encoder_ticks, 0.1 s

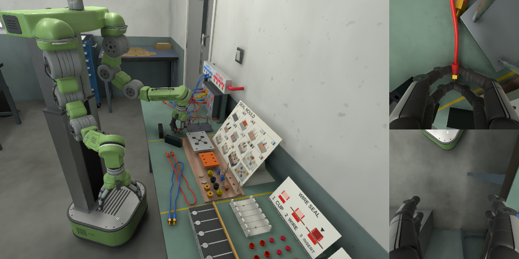R joints 34 -17 62 66 56 -143 -13, 406 -420 52, 0 0 -100, 82 57 0, 126, tips 18 -74 147, 18 74 147, -18 74 147, -18 -74 147. L joints 0 -23 70 54 53 -137 -138, 442 190 16, -11 -2 -99, 98 -19 -11, 7, tips 19 13 146, 18 -10 146, -18 -5 145, -18 4 145. Torso joints 700. Base. Camera 787 -938 756, -17 83 -52, 97 24 6
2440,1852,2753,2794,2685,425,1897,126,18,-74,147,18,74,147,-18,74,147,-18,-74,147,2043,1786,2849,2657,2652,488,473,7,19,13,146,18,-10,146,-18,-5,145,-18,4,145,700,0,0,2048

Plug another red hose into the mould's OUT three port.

2440,1852,2753,2794,2685,425,1897,126,18,-74,147,18,74,147,-18,74,147,-18,-74,147,2043,1785,2851,2658,2653,487,473,0,19,5,143,18,1,141,-18,6,140,-18,-6,140,700,0,0,2048
